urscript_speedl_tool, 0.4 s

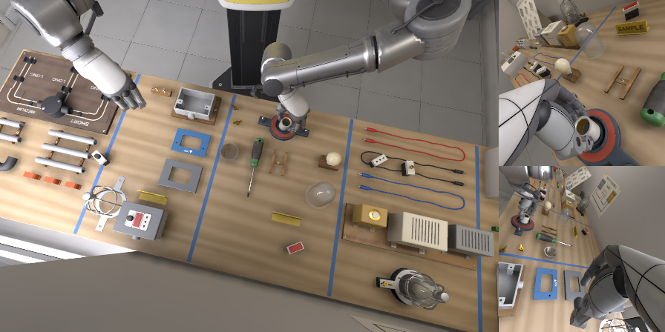R -288 592 347, 0 100 0, 72 0 -69, 11, tips 17 32 123, 18 70 124, 7 47 80, -11 43 71. L 137 777 376, -9 99 6, -77 -11 63, 27, tips 15 -28 134, 25 -72 135, 6 -71 135, -11 -47 60. Base. Camera 1675, 2 96 28, 100 -2 0

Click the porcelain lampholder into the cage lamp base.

speedl(in_tool([-0.001, -0.001, 0.000, 0.00, 0.00, 0.00]), a=5) # right
rq_move(230) # right
set_thumb([0.000, 0.000, 0.000]) # right
set_index([0.000, 0.000, 0.000]) # right
set_middle([0.000, 0.000, 0.000]) # right
set_ring([0.000, 0.000, 0.000]) # right
speedl(in_tool([-0.001, 0.008, 0.015, 0.25, -0.02, 0.00]), a=5) # left
rq_move(226) # left
set_thumb([0.000, 0.000, 0.000]) # left
set_index([0.000, 0.000, 0.000]) # left
set_middle([0.000, 0.000, 0.000]) # left
set_ring([0.000, 0.000, 0.000]) # left
set_base([0.000, 0.000, 0.000])
